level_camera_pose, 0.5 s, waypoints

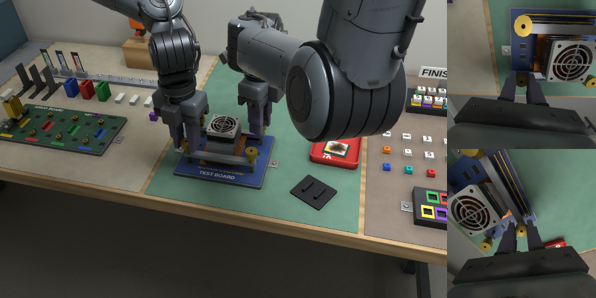R 46 540 669, 0 100 0, 53 0 84, 24. L -107 541 621, 0 100 0, 91 0 -42, 25. Base. Camera 608, -4 67 74, 100 6 0
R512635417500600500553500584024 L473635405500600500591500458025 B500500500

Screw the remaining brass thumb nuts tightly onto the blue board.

R512635417500600500571500570000 L473635405500600500578500438000
